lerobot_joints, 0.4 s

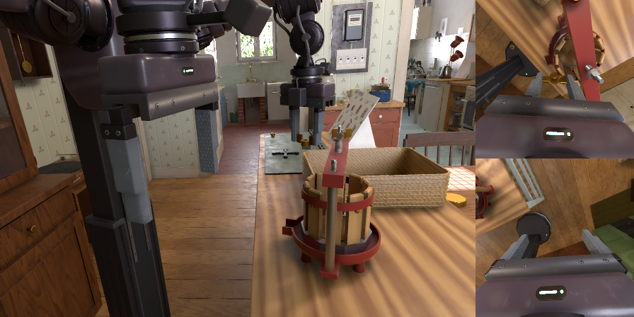R joints -17 122 15 122 -69 24 135, 392 -350 337, 0 0 -100, 0 -100 0, 110. L joints 112 24 -113 109 -71 15 60, 433 74 277, -1 1 -100, 92 -38 -1, 47. Torso joints 918. Base. Camera 565 -575 447, -41 86 -31, 91 41 -6
{"right_j1.pos": -17.0, "right_j2.pos": 122.5, "right_j3.pos": 15.5, "right_j4.pos": 121.7, "right_j5.pos": -69.2, "right_j6.pos": 23.6, "right_j7.pos": 135.4, "right_grip.pos": 100, "left_j1.pos": 111.9, "left_j2.pos": 24.4, "left_j3.pos": -113.1, "left_j4.pos": 108.6, "left_j5.pos": -71.2, "left_j6.pos": 14.6, "left_j7.pos": 59.9, "left_grip.pos": 43, "t1.pos": 917.5, "forward.pos": 0.0, "left.pos": 0.0, "turn_left.pos": 0.0}

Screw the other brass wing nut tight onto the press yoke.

{"right_j1.pos": -17.0, "right_j2.pos": 122.4, "right_j3.pos": 15.5, "right_j4.pos": 121.8, "right_j5.pos": -69.2, "right_j6.pos": 23.5, "right_j7.pos": 135.5, "right_grip.pos": 100, "left_j1.pos": 114.8, "left_j2.pos": 6.0, "left_j3.pos": -113.2, "left_j4.pos": 86.7, "left_j5.pos": -70.9, "left_j6.pos": 25.5, "left_j7.pos": 61.0, "left_grip.pos": 34, "t1.pos": 918.1, "forward.pos": 0.0, "left.pos": 0.0, "turn_left.pos": 0.0}
